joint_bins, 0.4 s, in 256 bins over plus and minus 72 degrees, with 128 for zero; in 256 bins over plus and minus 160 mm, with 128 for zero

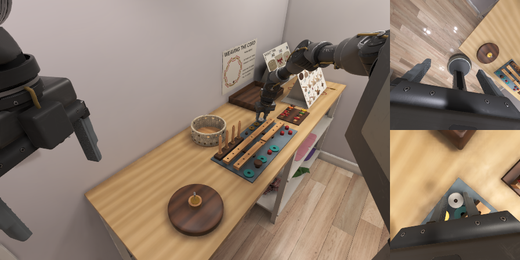R joints 52 71 -117 48 -23 12 -27, 319 -813 836, 11 -23 -97, -90 -43 0, 38. L joints 134 14 -131 74 -77 48 139, 587 236 1352, 0 0 -100, 0 -100 0, 110. Torso joints 893. Camera 367 357 1552, 25 -78 -58, -96 -28 -5

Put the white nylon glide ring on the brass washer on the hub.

130 129 128 130 127 127 127 1 128 128 128 128 128 128 128 255 128
